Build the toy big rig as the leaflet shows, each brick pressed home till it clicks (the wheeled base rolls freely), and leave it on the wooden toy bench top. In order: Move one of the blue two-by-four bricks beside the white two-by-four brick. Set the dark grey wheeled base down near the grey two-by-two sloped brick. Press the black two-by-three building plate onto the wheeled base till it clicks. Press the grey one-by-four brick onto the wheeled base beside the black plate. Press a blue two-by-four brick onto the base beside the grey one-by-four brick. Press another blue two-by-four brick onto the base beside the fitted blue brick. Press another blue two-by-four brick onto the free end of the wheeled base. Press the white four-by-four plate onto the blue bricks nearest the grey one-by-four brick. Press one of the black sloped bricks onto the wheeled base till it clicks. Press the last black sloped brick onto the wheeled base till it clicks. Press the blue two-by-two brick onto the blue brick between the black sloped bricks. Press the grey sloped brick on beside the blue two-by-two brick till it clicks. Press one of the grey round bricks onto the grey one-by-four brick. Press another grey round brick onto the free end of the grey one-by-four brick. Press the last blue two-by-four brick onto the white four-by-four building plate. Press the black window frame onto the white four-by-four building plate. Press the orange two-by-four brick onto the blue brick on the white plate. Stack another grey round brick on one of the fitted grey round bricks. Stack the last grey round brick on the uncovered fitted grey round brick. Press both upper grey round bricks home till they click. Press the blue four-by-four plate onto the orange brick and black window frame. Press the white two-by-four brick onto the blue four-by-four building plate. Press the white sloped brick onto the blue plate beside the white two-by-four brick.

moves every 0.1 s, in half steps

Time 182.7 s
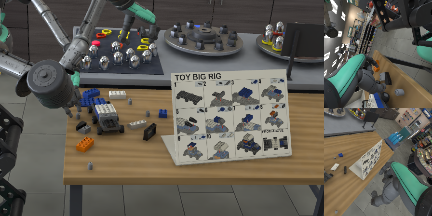C527 R492637620499600500591501541036t515512612i515582614m506543574r490540566l479539559e442639548 L439724676544585471530517594037t515489624i515418626m506457574r490460566l479461559e378643762

L494514506502526470500
L493514504502526470500
L495514503503524472500
L498514504504522473500e502502499
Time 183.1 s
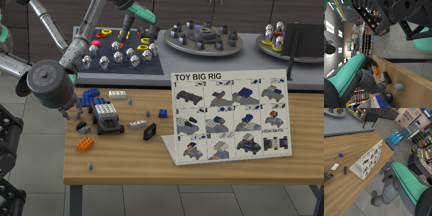C527 R492637620499600500591501541036t515512612i515582614m506543574r490540566l479539559e442639548 L438727676555575463549507587037t515489624i515418626m506457574r490460566l479461559e376645762

L498510504504516478500
L498506501502510484500
L497504499502506492500
hold
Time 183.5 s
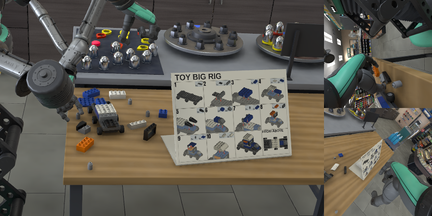C527 R492637620499600500591501541036t515512612i515582614m506543574r490540566l479539559e442639548 L438728677559570460556500583037t515489624i515418626m506457574r490460566l479461559e376645762

L500500500
hold
L502500499
L505504497
L511510495
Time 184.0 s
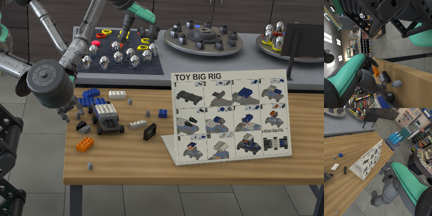C527 R492637620499600500591500541036t515512612i515582614m506543574r490540566l479539559e442639548 L439729676559570460556500583037t515489624i515418626m506457574r490460566l479461559e377646762

L513514494
L514516493501498502500
L516518492
L518520491500500500500
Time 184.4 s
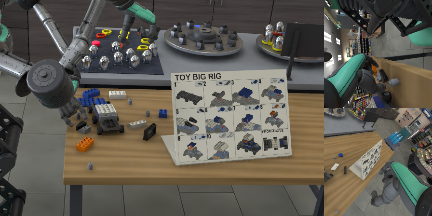C527 R492637620499600500591501541036t515512612i515582614m506543574r490540566l479539559e442639548 L442733675559571461555500584037t515489624i515418626m506457574r490460566l479461559e380648760

L517520489
L514518488
L509510492
hold
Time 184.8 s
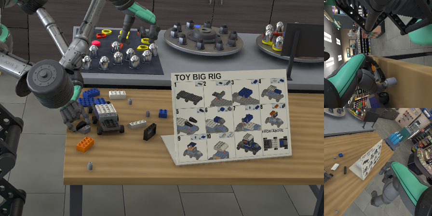C527 R492637620499600500591501541036t515512612i515582614m506543574r490540566l479539559e442639548 L445736673559570461555500583037t514489624i515418626m506457574r490460566l479461559e384652758

L501500502t501500500
Lt501497500i500503500
Lt501495500i500505500
hold
Lt501496500i500505500
Lt501496500i500505500
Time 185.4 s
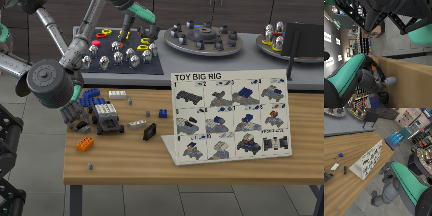C527 R492637620499600500591501541036t515512612i515582614m506543574r490540566l479539559e442639548 L445736673559570461555500583031t514485624i515422626m506457574r490460566l479461559e384652758

Lt501496500i500505500
Lt501500500i500501500
Lt501493499i501507499m500500499r500500499l500500499
Lt502485498i502515497m500500497r500500497l501500497
Lt502479496i502520495
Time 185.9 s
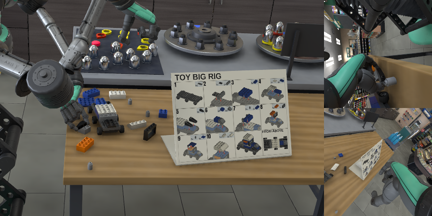C527 R492637619499600500591501541036t515512612i515582614m506543574r490540566l479539559e442639548 L445736673559570461555500583027t514483624i515426625m506457572r490460564l479461558e384652758

Lm500500497r500500497
Lt502479496i502520495m500500497r500500497l501499497
Lm500500497
Lm500500497r500500497
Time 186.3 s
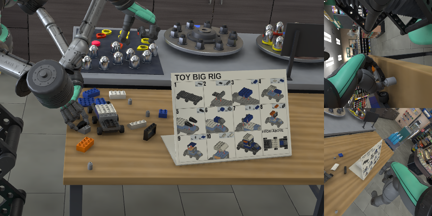C527 R492637620499600500591501541036t515512612i515582614m506543574r490540566l479539559e442639548 L445736673559570461555500583027t514483624i515426625m506457568r490460561l479460555e384652758

Lm500500497r500500497l500500498
L500496500
L500482500m500500497r500499497l500500498
L500464500499500503500
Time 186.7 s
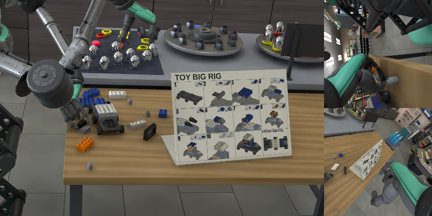C527 R492637620499600500591501541036t515512612i515582614m506543574r490540566l479539559e442639548 L445733673559571461555500583027t514483624i515426625m506457565r491459558l479460552e383651759

L504458495496496512500
L508458490493492522500m500499498r499499499l500499499
L511462483493490529500e524486496
L514466478492490534500e532488493
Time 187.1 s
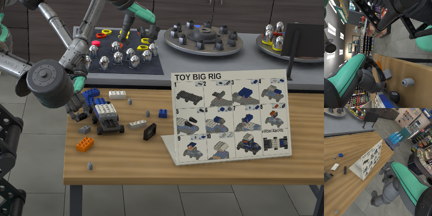C527 R492637620499600500591500541036t515512612i515582614m506543574r490540566l479539559e442639548 L446725670549578460549513586027t514483624i515426625m506456563r490458557l479459551e385648759

L517470474492488534500m500499499r500498499l500499499
L514474471492488534500
L516476470493488533500
L518480469495488535500
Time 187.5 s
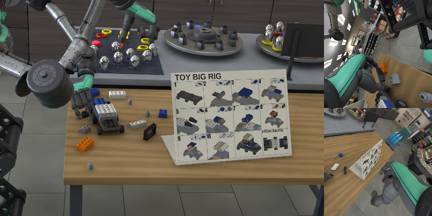C527 R492637620499600500591501541036t515512612i515582614m506543574r490540566l479539559e442639548 L449720664532585459537529588028t514483624i515426625m506455562r490457556l478458551e392647757

L520484465496486534500
L520486465496486534500
L520488465498486533500e542498477
L520492465498486533500e544496476
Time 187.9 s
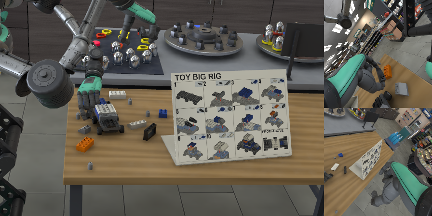C527 R492637620499600500591501541036t515512612i515582614m506543574r490540566l479539559e442639548 L453718657514590459519538590028t514483624i515426625m506455562r490457556l478458550e400648752

L519494463498486533500e540504473
L519498463501484533500e532516472
L520500462501484533500e528520469
L519502463501486533500e529520468
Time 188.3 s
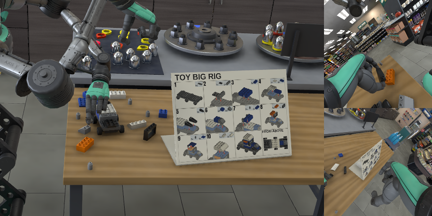C527 R492637620499600500591500541036t515512612i515582614m506543574r490540566l479539559e442639548 L456718649495591459499541591028t514483624i515426625m506455562r490457556l478458550e408650746

L520504465502486532500e531516467
L520506465505486533500e530516466
L522508464505486533500e528516462
L520512465506486534500e528516459
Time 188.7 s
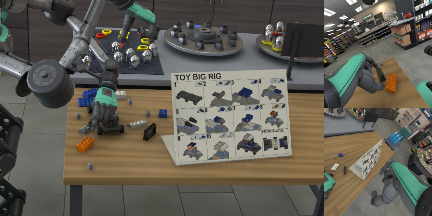C527 R492637620499600500591501541036t515512612i515582614m506543574r490540566l479539559e442639548 L460719642477589460481536591028t514483624i515426625m506455562r490457556l478458550e414653739

L518514466506486534500e528514459
L518516466508486533500e524518457
L517518467509486532500
L518520469509486532500
